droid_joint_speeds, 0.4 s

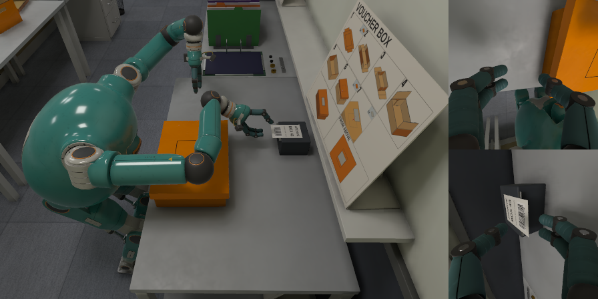R joints 120 33 -72 97 -147 92 88, 650 59 105, 85 1 -53, -53 0 -85, 46, tips 0 -32 146, 12 31 147, -12 31 147. L joints 92 92 -18 123 -55 102 -22, 382 233 167, 0 -28 -96, 2 -96 28, 45, tips 0 31 146, 12 -31 147, -12 -31 147. Torso joints 303. Base. Camera 516 -806 871, -2 70 -72, 100 1 -1

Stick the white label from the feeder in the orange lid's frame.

[-0.06, -0.04, -0.16, -0.20, -0.21, -0.23, 0.06, 0.80, 0.000, 0.013, 0.000, 0.000, -0.011, 0.000, 0.000, -0.011, 0.000, 0.00, 0.00, 0.00, 0.00, 0.00, 0.00, 0.00, 0.89, 0.000, -0.031, -0.007, 0.000, 0.023, -0.005, 0.000, 0.025, -0.005, 0.001, 0.000, 0.000, 0.000]
